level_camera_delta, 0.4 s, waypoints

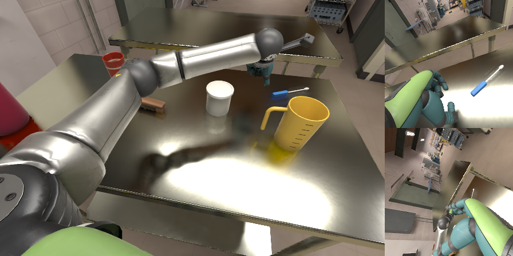R 353 80 218, -78 -8 63, 56 37 74, 96, tips 15 -12 123, 21 106 124, 4 106 125, -13 107 122, -28 104 102. L 261 379 572, 29 96 3, -3 4 -100, 17, tips 17 -25 106, 17 -69 108, 6 -44 74, -10 -40 66, -22 -39 60. Camera 1450, 0 74 67, 100 0 0

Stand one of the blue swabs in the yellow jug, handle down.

R500500500 L543527508500500500501t500500500i500501500m500500500r500499500l500500500
